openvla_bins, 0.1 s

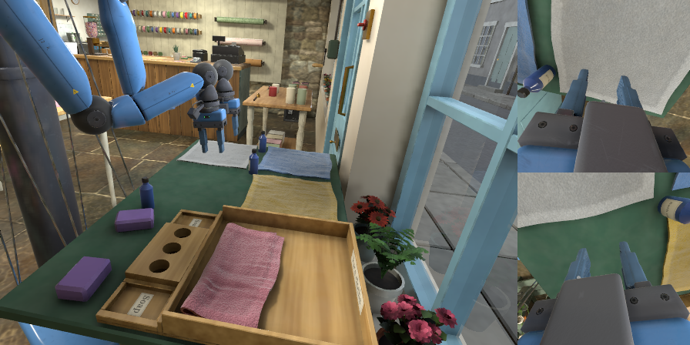R -147 -78 965, 5 92 38, 99 1 -17, 45. L -115 -154 1142, 6 92 38, -98 -1 18, 44. Base. Camera 1189, 6 -91 -40

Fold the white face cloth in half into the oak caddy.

127 126 142 129 126 132 122 126 126 142 129 127 131 120 128 128 128
